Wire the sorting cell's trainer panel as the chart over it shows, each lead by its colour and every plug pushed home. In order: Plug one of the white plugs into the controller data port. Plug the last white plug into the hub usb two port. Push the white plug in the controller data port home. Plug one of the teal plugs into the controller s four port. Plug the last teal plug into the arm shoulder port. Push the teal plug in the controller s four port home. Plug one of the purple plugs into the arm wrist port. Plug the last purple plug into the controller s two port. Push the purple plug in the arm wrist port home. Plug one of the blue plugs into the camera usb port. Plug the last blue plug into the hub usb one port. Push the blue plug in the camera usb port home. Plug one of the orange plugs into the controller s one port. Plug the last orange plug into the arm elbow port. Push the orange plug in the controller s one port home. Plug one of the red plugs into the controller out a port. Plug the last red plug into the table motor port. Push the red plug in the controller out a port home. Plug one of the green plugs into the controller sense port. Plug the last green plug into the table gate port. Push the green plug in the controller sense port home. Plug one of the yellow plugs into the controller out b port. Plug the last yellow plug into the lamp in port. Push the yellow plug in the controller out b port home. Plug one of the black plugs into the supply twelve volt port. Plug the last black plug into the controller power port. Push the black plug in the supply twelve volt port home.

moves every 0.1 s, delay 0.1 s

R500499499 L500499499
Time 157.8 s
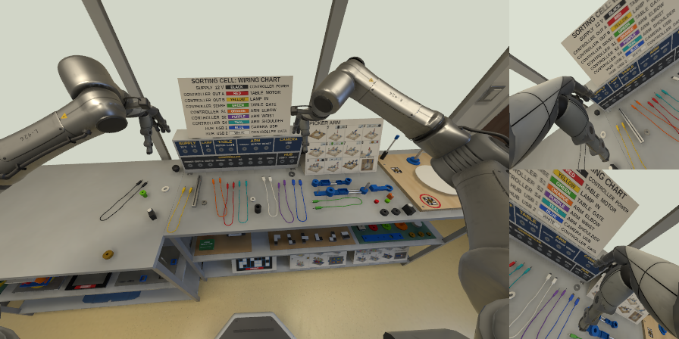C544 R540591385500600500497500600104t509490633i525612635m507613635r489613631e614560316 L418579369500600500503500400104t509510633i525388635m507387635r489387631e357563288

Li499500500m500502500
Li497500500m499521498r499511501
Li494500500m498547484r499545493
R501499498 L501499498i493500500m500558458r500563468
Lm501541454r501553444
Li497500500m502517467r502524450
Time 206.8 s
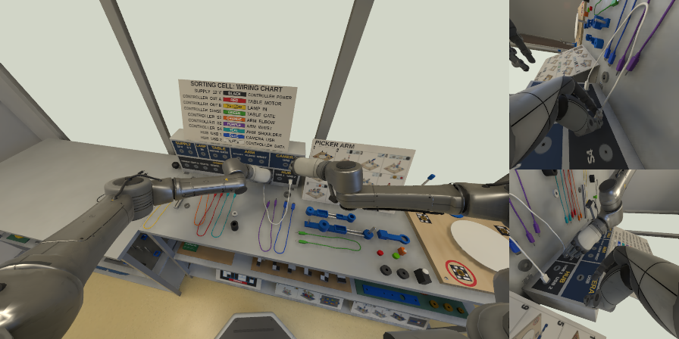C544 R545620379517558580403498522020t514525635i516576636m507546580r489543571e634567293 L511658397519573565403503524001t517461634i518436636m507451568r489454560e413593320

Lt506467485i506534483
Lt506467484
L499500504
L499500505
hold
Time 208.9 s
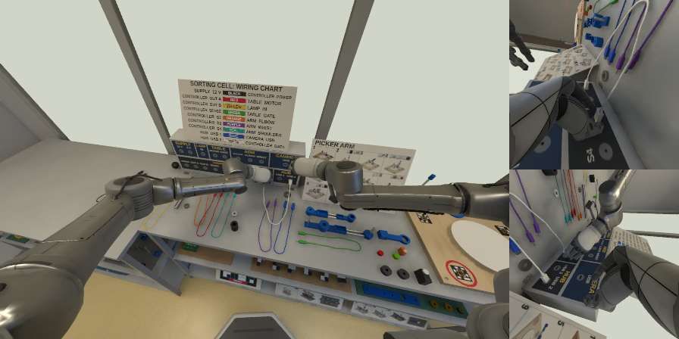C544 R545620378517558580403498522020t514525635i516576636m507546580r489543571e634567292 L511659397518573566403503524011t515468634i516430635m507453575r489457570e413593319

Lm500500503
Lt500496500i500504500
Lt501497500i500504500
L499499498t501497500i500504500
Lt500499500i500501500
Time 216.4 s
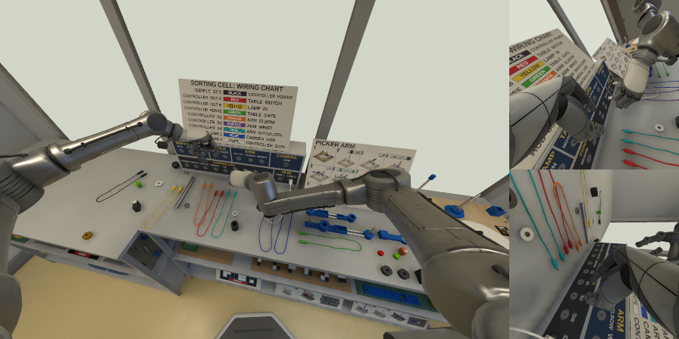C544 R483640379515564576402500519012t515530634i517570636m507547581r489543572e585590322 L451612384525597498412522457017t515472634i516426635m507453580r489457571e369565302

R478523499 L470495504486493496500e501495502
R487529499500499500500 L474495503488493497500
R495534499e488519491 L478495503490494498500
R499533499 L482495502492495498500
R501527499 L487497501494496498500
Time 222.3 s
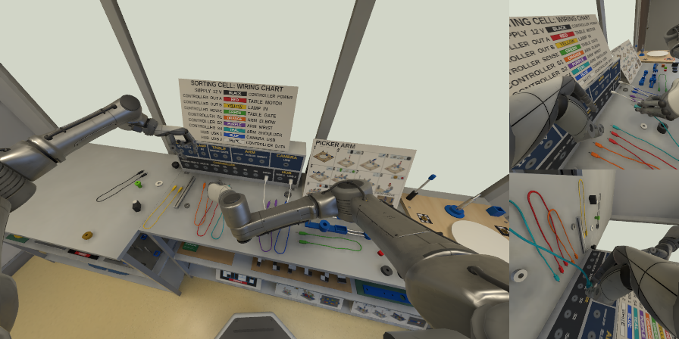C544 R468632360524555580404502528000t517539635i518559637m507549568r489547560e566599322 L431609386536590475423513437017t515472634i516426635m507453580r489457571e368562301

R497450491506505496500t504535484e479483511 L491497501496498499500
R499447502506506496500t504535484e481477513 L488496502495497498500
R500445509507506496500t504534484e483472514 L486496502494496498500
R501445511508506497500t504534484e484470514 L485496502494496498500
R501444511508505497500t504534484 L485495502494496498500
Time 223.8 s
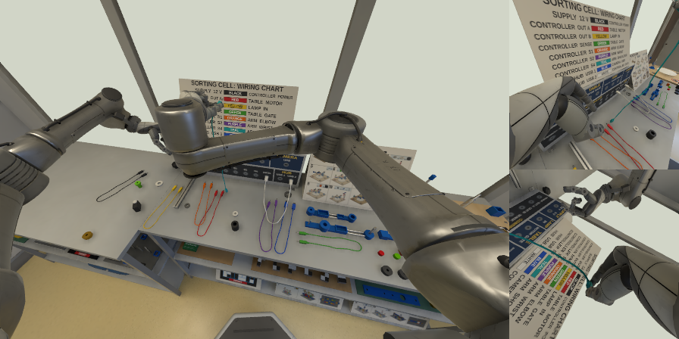C544 R469547377554518582416503555000t517539635i517559636m507549568r489547560e546551336 L419607391550576459436500423017t515472634i516426635m507453580r489457571e373562306

R500448522507504497500t505535484i508464481 L548521503e515511511
R500447522507504497500t505535484 L551520503e517510512
R499451521506504497500t505534484 L551525501e519517513
R499451521506503498500t505534484 L548521502e519515511
R499455520506503498500t505534484 L544520502e520514512
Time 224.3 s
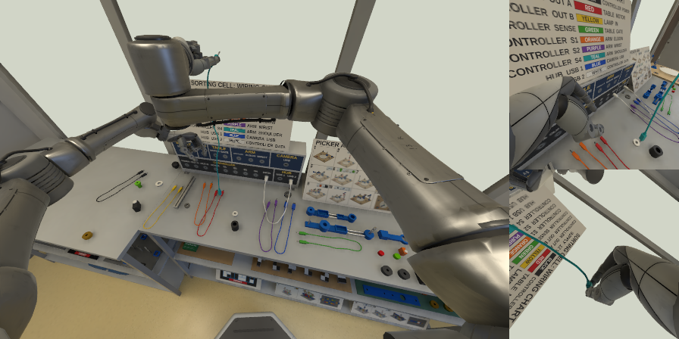C544 R468524388561507579421502561000t517539635i517559636m507549568r489547560e542537335 L441618392550576459437499423017t515472634i516426635m507453580r489457571e378567310

R500466515505502498500t505534484 L534515501
R501477509504501498500t505534484 L524509500
R501488504t505534484 L512503499
Rt504531486i506467483
Rt503523491i505475489m500500499
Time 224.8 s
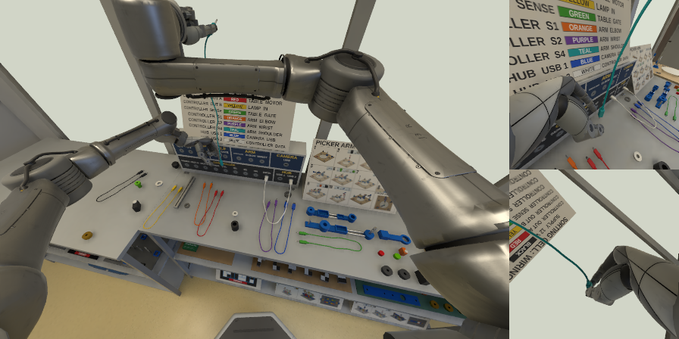C544 R468511394564501577423500564000t517539634i517559636m507549568r489547560e539527333 L454624393550576459437500423017t515472634i516426635m507453580r489457571e384571313

Rt502517494i503481493r500500499
Rt502517494 L501499499
hold
R502500498t503517494m500500501r500500501
R503500497
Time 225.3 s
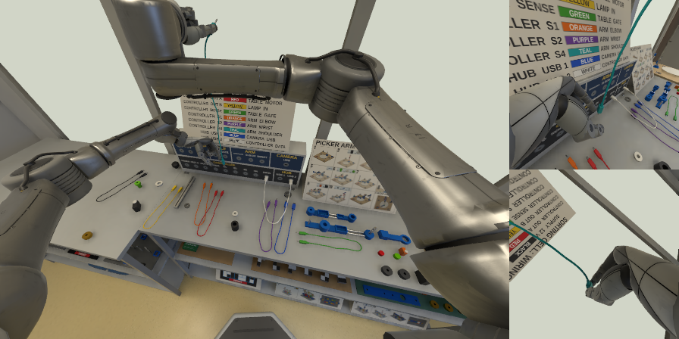C544 R468511394563501577423500563000t517539634i517560637m507549567r489547559e539527333 L454624393550576459437500422017t515472634i516426635m507453580r489457571e384572313

hold
hold
hold
R501499499
hold
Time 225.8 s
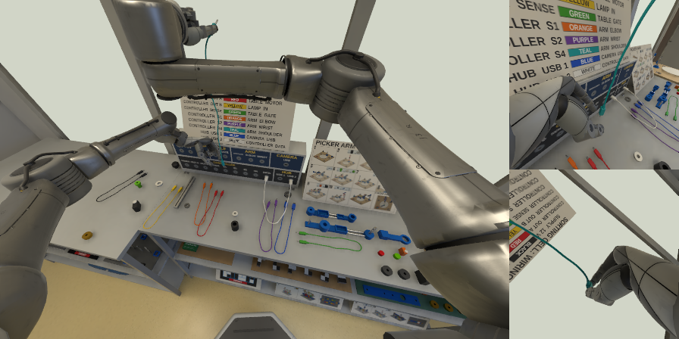C544 R468511394563501577423500563000t517539634i517560637m507549568r489547560e539528333 L454624393550576459437500422017t515472634i516426635m507453580r489457571e384572313

hold
hold
hold
hold
hold
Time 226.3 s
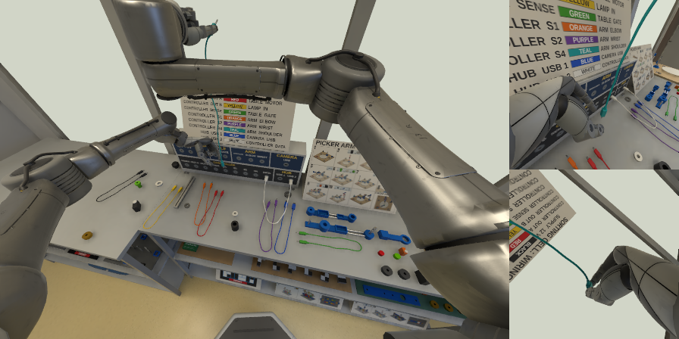C544 R468511394563501577423500563000t517539634i517560637m507549568r489547560e539528333 L454624393550576459437500422017t515472634i516426635m507453580r489457571e384572313

hold
hold
L504500498500502500500
L508501497500504500500
L512502496500508500500
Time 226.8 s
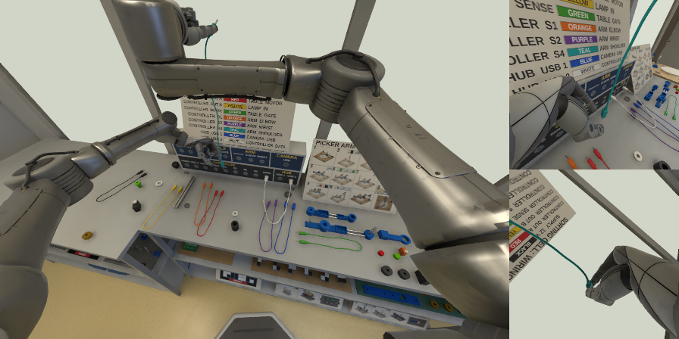C544 R468511394563501577423500563000t517539634i517560637m507549568r489547560e539528333 L455624393549576458435500424017t515472634i516426635m507453580r489457571e385572313

L515503496501510500500
L514503496501509500500
L510502496500506501500
L505500497500503501500
L502499498
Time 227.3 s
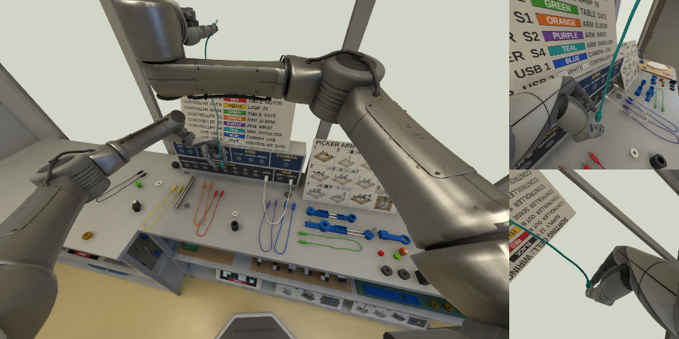C544 R468511394563501577423500563000t517539634i517560637m507549568r489547560e539528333 L460626391543577452426500433017t515472634i516426635m507453580r489457571e392574317

hold
hold
hold
hold
hold
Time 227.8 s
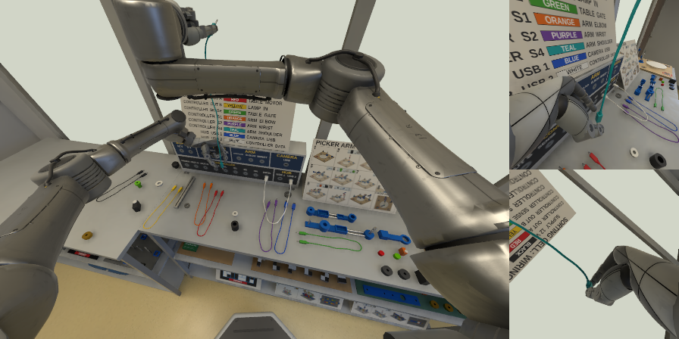C544 R468511394563501577423500563000t517539634i517560637m507549568r489547560e539528333 L460626391543577452426500433017t515472634i516426635m507453580r489457571e392574317

hold
hold
hold
hold
L503499495500498500500t500498500i500501500
L504499492500497500500t501495500i500505500
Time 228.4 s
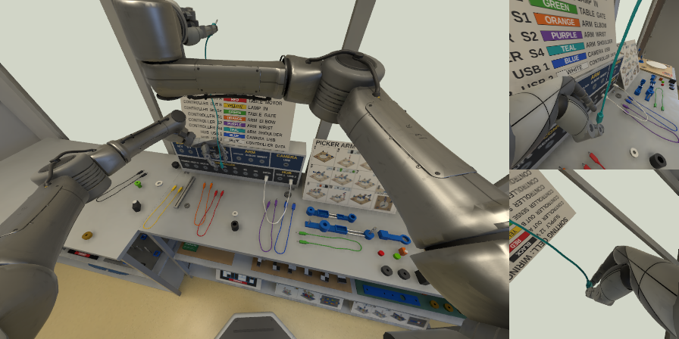C544 R468511394563501577423500563000t517539634i517560637m507549568r489547560e539528333 L460626391543577452426500433017t515472634i516426635m507453580r489457571e391574317

L503499492t501495500
L502499494500499500500t501495500i500505500
Li500505500
Lt500497500i500505500
Lt500496500i500505500
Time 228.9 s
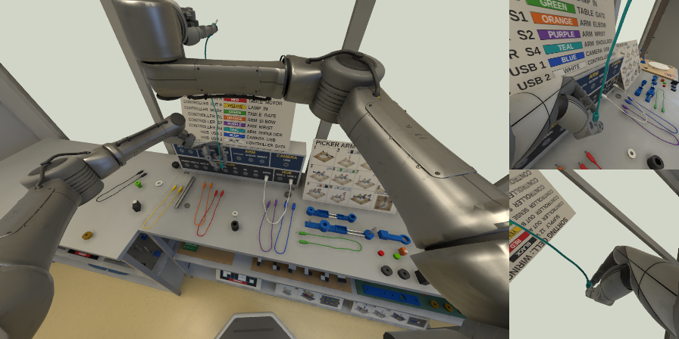C544 R468511394563501577423500563000t517539634i517560637m507549568r489547560e539528333 L461627389544577454428500431008t516466634i517431636m507453580r489457571e389574315

Lt501496500i501506500
Lt501496500i501506500
Lt501496500i501506500
Lt501494499i501507498m500500499
Lt502482493i503518492m500500497r500500497
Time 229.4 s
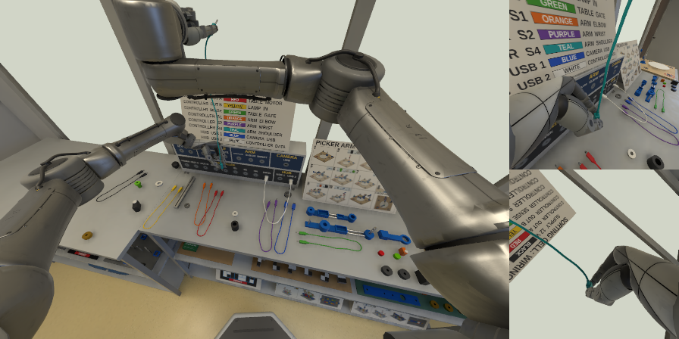C544 R468511394563501577423500563000t517539634i517560637m507549568r489547560e539528333 L461627389544577453428500431001t516463635i517438636m507453580r489457571e389574315

Lt503470487i505529485m500500496
Lt504467484i506531483r500500497
Lt504467484i506532483m500500497r500500497
R502500498 Lt504468485m500500497r500500497
R503505497499500501500 L501497499502500500500t504468485m500500497r500500497
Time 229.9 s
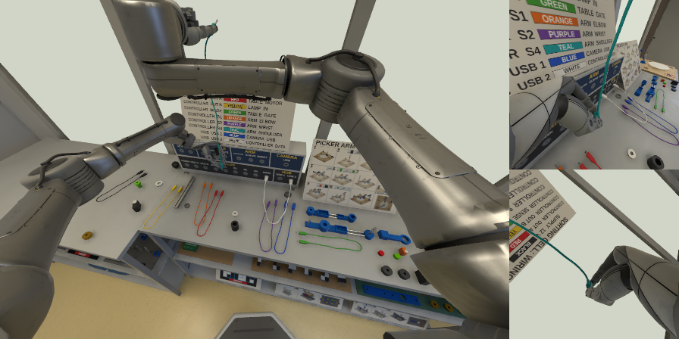C544 R468511394563501577423500563000t517539634i517560637m507549568r489547560e539528333 L461627389544577453428500431000t517460634i518440635m507453576r489456567e389574315

R505513497498499502500 L500495499505501500500t504468485m500500497r500499497
R508525496496497502500 L499492498510503501500t504468485m500500497r500499497
R511536496494495503500 L499489497515504501500t504468485m500500497r500499497e489495494
R513542495492494504500 L498488497517504501500t504468485m500500497
R514546494492494504500t502520493i504477490 L498487497518505501500t504468485m500500497r500499498
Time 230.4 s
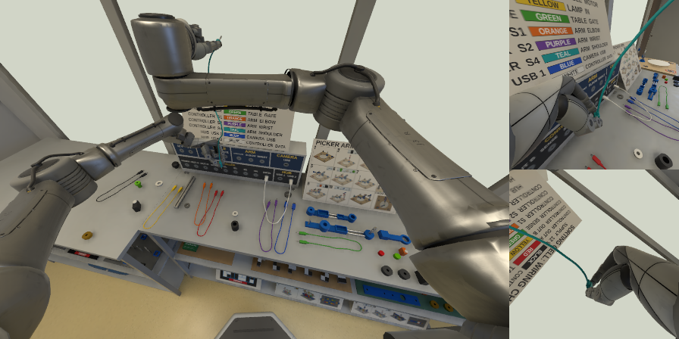C544 R470522393560507580420501560000t517539634i517560637m507549568r489547560e544534335 L460624389542582463425508434000t517460634i518440635m507452571r489455563e385573313

R513548494492494503500t503523491i505473488 L498487498519505501500t504468485m500499497
R513548495492495504500t503527489i505471486 L497487498519505501500t504468485r500498499
R512547495491495504500t504530487i504468484 L497488497519505501500t504468485
R513548494491494504500t503524491i504475489m500500499e525532498 L497488497519505501500t504468485
R513547494492494504500t503519494i503480492r500500499e525529497 L497488497518505501500t504468485
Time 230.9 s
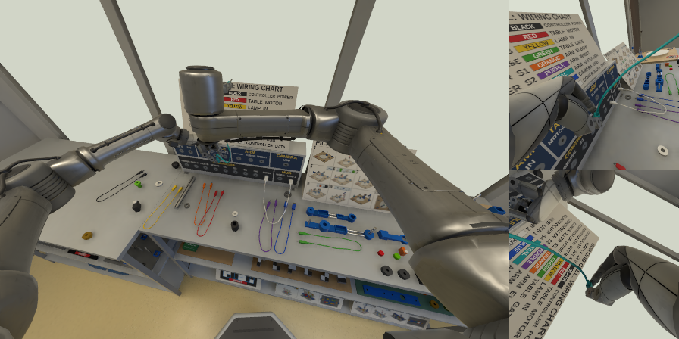C544 R476550391549524584413504549000t517539634i518559636m507549568r489547560e559555336 L458618390538592492419529449000t517460634i518440635m507451568r489453560e375572306

R514547494492494504500t503519494 L497487498518505501500t504468485
R514548495491494504500t503519494i504481493 L498489497519505501500t504468485
R514548495491494504500t503520493i503480492 L497488497519505501500t504468485e491503490
R513548495492494504500t503518494i501481493m500500501r500500501 L497489496518505501500t504468485e492504490
R513547494492494504500i500481492 L497489497518506501500t504468485e493505490
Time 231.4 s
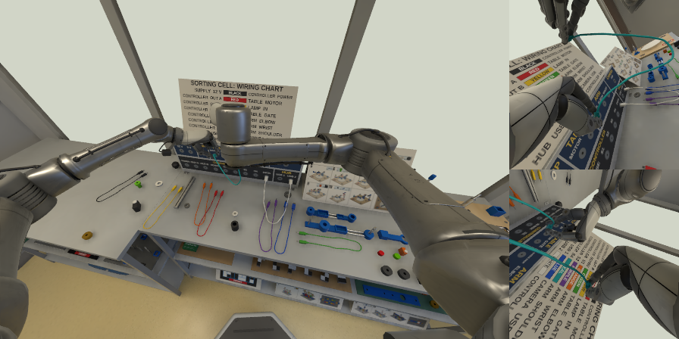C544 R481573389538538584408504540000t517539635i520559637m507549567r489547559e570568333 L455613390537591517415540466000t517460634i518440635m507451568r489453560e370573300

R513548494492494504500 L497489496519506501500t504468485
R513548495492494504500 L497489497519505501500t504468485
R513548495492493504500 L497490497518505501500t504468485
R513547495492493504500e525521484 L497490497518505501500t504468485
R514548494491494504500t504521492i504478491 L497490497519505501500t504468485
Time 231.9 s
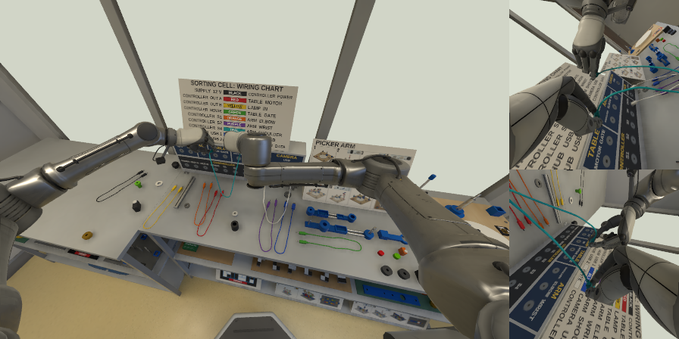C544 R487599386526552581404502529000t516538635i517560636m507549568r489547560e583583326 L453607391538582543412546489000t517460634i518440635m507451568r489453560e366576294

R514548495491494504500t504524490i505474489 L497490497519505501500t504468485
R513549495492494504500t504524491i505475490 L497492497518505501500t504468485
R512548495493494504500t504524491i504474489 L497495498517505501500t504468485
R511550496494495503500t503517495i503481493m500500499r500500499 L498506499514504501500t504468485
R508551498495496502500t503520493i504477491 L499518499510503500500t504468485
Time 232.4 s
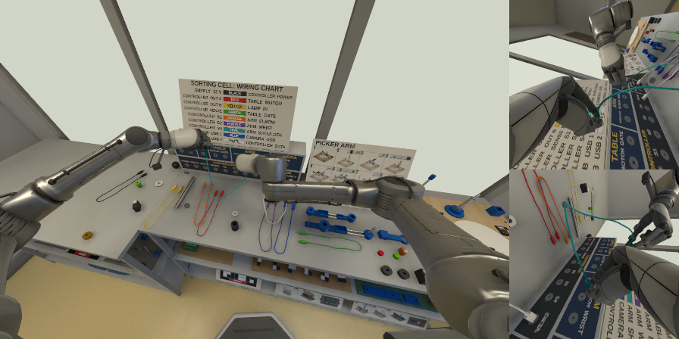C544 R493628383512566574402499518000t517539635i517560637m507549568r489547560e595597315 L451603391542563565411544514000t517460634i518440635m507451568r489453560e364586288

R505550502t503517494i503481493 L501530500506502500500t504468485e511526497
R504546505499499501500t504520493i504479492 L501536501t504468485e512524498
R504537510t504523491i504476490m500500501r500500501 L501530501t504468485e510517500
R504527515t504526490i505473488 L501517499t504468485
R504519518t505529488i506470486 L501507499t504468485
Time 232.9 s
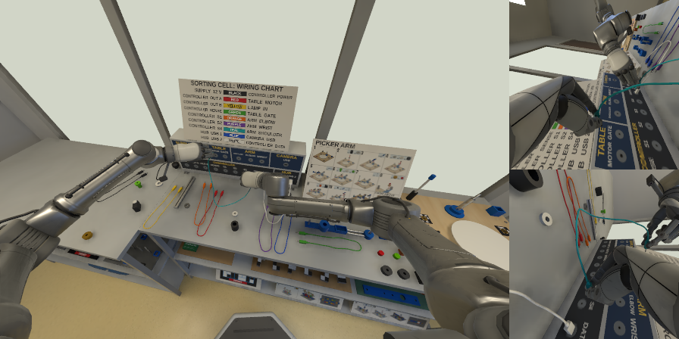C544 R495652387510569572401498515000t517539635i519559637m507549567r489547560e592607309 L451617392543558569412543519000t517460634i518440635m507451568r489453560e368596285

R505515518t505532486i505467483 Lt504468485
R505510514t506535484i507464481 Lt504468485
R503506509t506533485i507467483 Lt504468485
R501502504t505530487i506470485m500500499 L501498498t504468485
Rt504522492i504478491r500500499 Lt504468485
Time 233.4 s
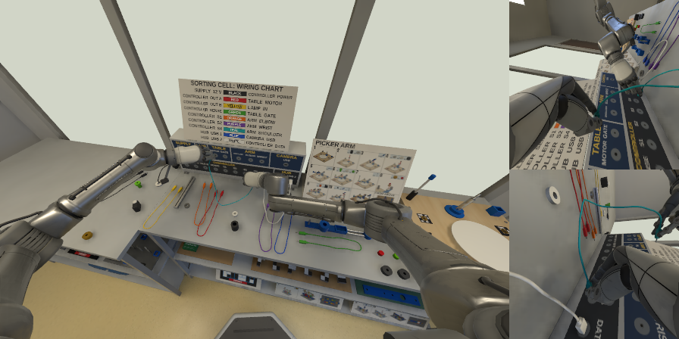C544 R497658394509569572401498515000t517538635i517559636m507549568r489547560e590608309 L451619392543559569412542519000t517460634i518440635m507451568r489453560e368596286

Rt503518494i503482493 Lt504468485
Lt504468485
Lt504468485
Lt504468485
Lt504468485
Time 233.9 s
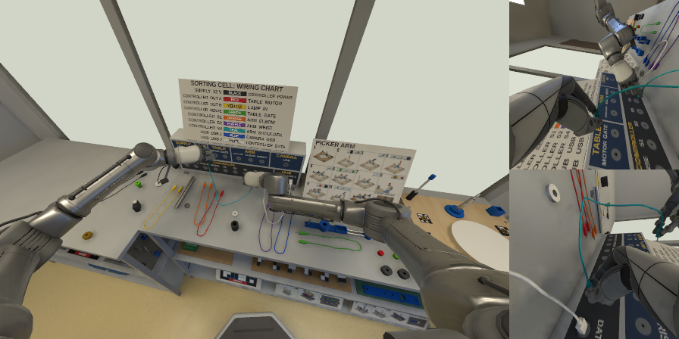C544 R497658394509569572401498515000t516538635i517560637m507549567r489547559e589608309 L451619392543559569412542519000t517460634i518440635m507451568r489453560e368596285

R500498500 Lt504468485
Lt504468485
Lt504468485
Lt504468485
Lt505468485
Lt505468485
Lt505468485
Lt505468485
R501500500501500500500 Lt505468485
R502500503502501500500 Lt505468485
R503500505502502500500 Lt505468485
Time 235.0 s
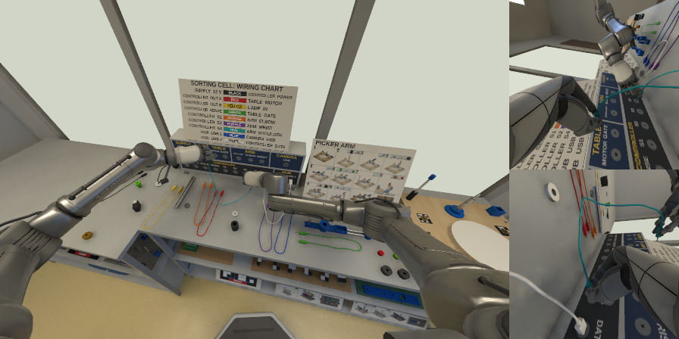C544 R497658395509568572401498515000t516538635i517560637m507549567r489547559e589608310 L451618392543559569412542519000t517460634i518440635m507451568r489453560e368596285

R503499506 Lt505468485
R502499505 Lt505468485
R502499504 Lt505468485
R502499503 Lt505468485
R502499504t504519493i504479492r500500501 Lt505468485
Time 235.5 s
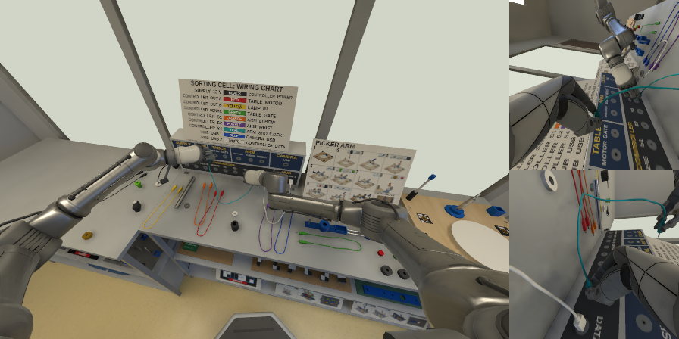C544 R497658398511567573401498517000t517538635i517560637m507549567r489547559e588609310 L451618392543559569412542519000t517460634i518440635m507451568r489453560e368596286

Rt504523492i504476490m500500501 Lt505468485
R502500502t505526490i505473488 Lt505468485
R502500502t505528488i503469485 Lt505468485
Rt506531486i505466482 Lt505468485
Rt506534484i507464481 Lt505468485
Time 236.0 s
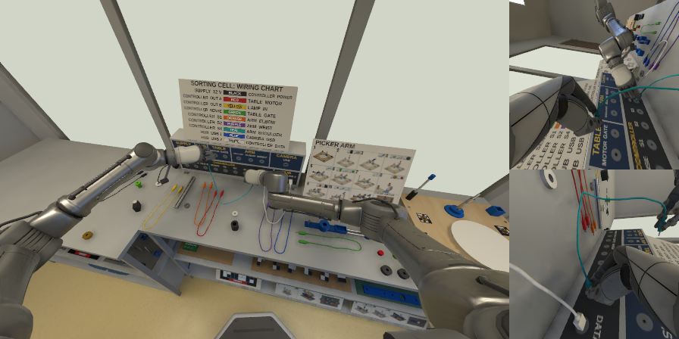C544 R498658399511567573401498516000t517539634i518560637m507549568r489547560e588609310 L451618392543559569412542519000t517460634i518440635m507451568r489453560e368596286

Rt506534484 Lt505468485
Rt506534484 Lt505468485
Rt506534484 Lt505468485
R502499502 Lt505468485
R502499504 Lt505468485
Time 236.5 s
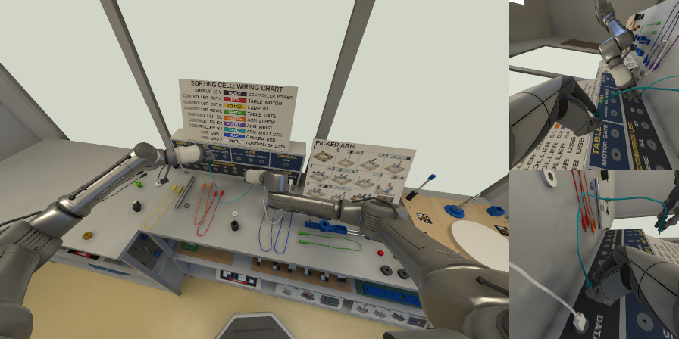C544 R498658399511567573401498516000t517539634i518559637m507549568r489547560e588609310 L451618392543559569412542519000t517460634i518440635m507451568r489453560e368596286

R503499505 Lt505468485
R503499505 Lt505468485
Lt505468485
Lt505468485
R502500502 Lt505468485
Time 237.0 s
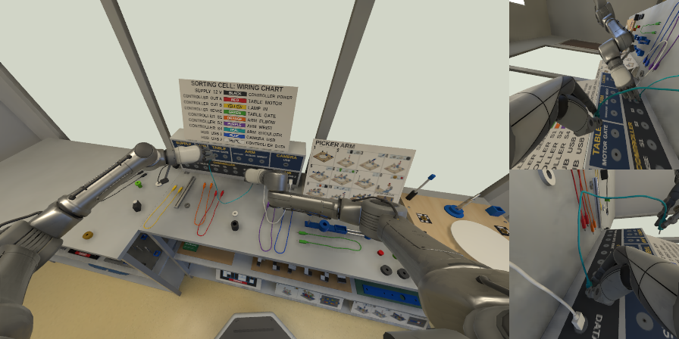C544 R498658400511567573401498516000t517539634i518559637m507549568r489547560e587608311 L451618392543559569412542519000t517460634i518440635m507451568r489453560e369596286

R502500501t504523491i504475489 Lt505468485
Rt501506498i501494498 Lt505468485
R502499501t500499500i499500500 Lt505468485
Ri499500500 Lt505468485
Rt500499500i500500499 Lt505468485
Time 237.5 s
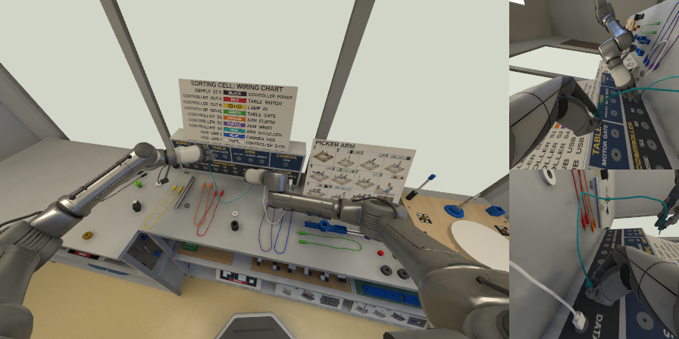C544 R498658400511567573401498517001t516538634i517562637m507549568r489547560e587608311 L451618392543559569412542519000t517460634i518440635m507451568r489453560e368596286

Rt500499500i500500499 Lt505468485
Rt500497500i500503499 Lt505468485
Rt499494500i499508499m500498503r500498504 Lt505468485
Ri499507499m500500505r500499506 Lt505468485
Rt500498500i500503500m500499507r500499506 Lt505468485
